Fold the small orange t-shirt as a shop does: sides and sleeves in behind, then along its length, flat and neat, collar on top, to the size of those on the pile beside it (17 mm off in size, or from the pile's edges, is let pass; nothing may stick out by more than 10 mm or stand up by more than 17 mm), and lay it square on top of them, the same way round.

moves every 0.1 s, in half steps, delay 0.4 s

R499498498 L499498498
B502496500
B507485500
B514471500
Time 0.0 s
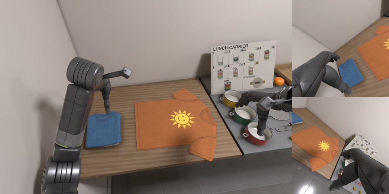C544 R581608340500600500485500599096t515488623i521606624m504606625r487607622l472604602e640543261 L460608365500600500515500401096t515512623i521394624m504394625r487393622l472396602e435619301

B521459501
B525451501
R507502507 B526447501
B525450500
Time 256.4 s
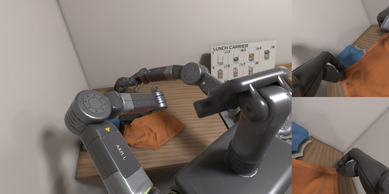C544 R452674446464593507409463519000t513540625i523545624m506552626r490543556l478542551e550608398 L472659378476597502596524488000t513465625i525453625m507450626r490457556l478459551e461580324

R513504499 L534526505499496491500
R511506498500498496500 L531524504499496491500
R511504498500498496500 L524524504501496490500e498536513
R511504498500500496500 L521522503502496492500e492540510
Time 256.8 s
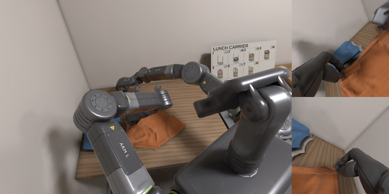C544 R454675446468594507407467519000t513540625i523545624m506552626r490543556l478542551e551607399 L479663379482598501598518492000t513464625i525453625m507450626r490457556l478459551e463584328

R509502499500500496500 L515520502500496493500e491540508
R506502499 L514516500500496493500e496536509
R506502499 L512514500e495536508
R505502497499500498500e507508503 L509512499500498496500e494530501
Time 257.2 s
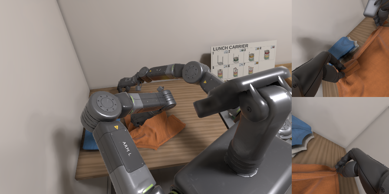C544 R457677446471595506406470519000t513540625i523545624m506552626r490543556l478542551e551607399 L485668381488599500599512495000t513464625i525453625m507450626r490457556l478459551e465589331

Le497516502
R502498496
L501498497
R501496497
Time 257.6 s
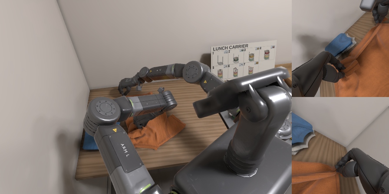C544 R458678447473596505406472519000t513540625i523545624m506552626r490543556l478542551e552607400 L488672381492600500600508497000t513464625i525453625m507450626r490457556l478459551e464596332

hold
hold
hold
hold
R503498498 L503498498e498510501
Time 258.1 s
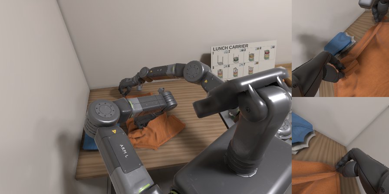C544 R459678447473596505406473519000t513540625i523545624m506552626r490543556l478542551e553607400 L489673381494600500600506498000t513464625i525453625m507450626r490457556l478459551e463598333

R506498499 L509500499e500520504
R509498499502498499500 L512502500502498499500e498526504
R509498499e509508506 L514504500e501528506
R511498498501496497500e511510507 L516506499501496497500e501528506
R512500500 L519508500500496496500e504530507
R511502498501496497500 L516510499501496494500e500530504
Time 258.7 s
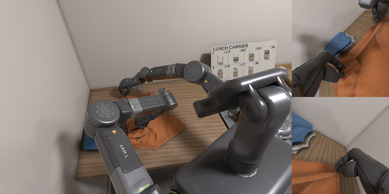C544 R459678447473596505406473519000t513540625i523545624m506552626r490543556l478542551e553607400 L490673382494600500600506498000t513464625i525453625m507450626r490457556l478459551e463599333

R511502498 L514512500e499528503
R510506496499496498500 L511514498502498496500e499532503
R508504497e505514504 L509514499500498496500e498534501
R506506499501498497500e505516504 L506512499500498496500e497532499
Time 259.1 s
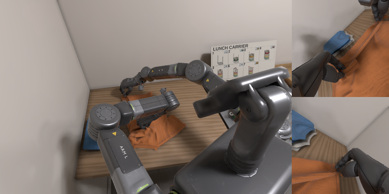C544 R461678447474597505405474517000t513540625i523545624m506552626r490543556l478542551e555608402 L493674382495600500600505500000t513464625i525453625m507450626r490457556l478459551e464605334

R505506497 L503510498500498496500e497528499
L503506498
hold
hold
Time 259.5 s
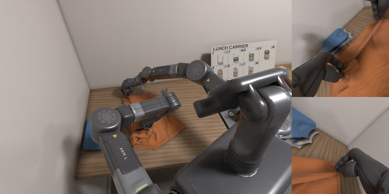C544 R462679447475597504404475515000t513540625i523545624m506553626r490543556l478542551e556609402 L495677382498600501600502501000t513464625i525453625m507450626r490457556l478459551e463610335

hold
L498496497
L495490496501500502500
R498494497 L492484495e496478498
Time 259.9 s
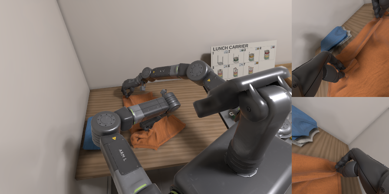C544 R463681447476597504404476515000t513540625i523545624m506553626r490543556l478542551e557610403 L496679383500600500600500502000t513464625i525453625m507450626r490457556l478459551e463614334

R497490495499500503500 L489476493500502504500e499458498
R495488496e505508504 L483472492500502504500e500446493
R492486495500500504500e505510504 L475468490500504507500e497442488
R491486496500502504500e501510502 L470466490500504507500e492452486
R488486496500502504500e497508499 L465464489499504510500
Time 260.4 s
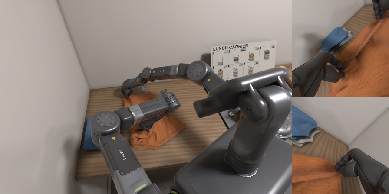C544 R463681447476597504404476515000t513540625i523545624m506553626r490543556l478542551e557610403 L495678382499600500600501502000t513464625i525453625m507450626r490457556l478459551e463613334

R488488496500502504500e496508498 L459464488500504512500
R482488494502502503500e492508495 L453464485500506512500
R481486493502502503500 L446464484501508513500
R479490492500502504500 L443474484501508513500
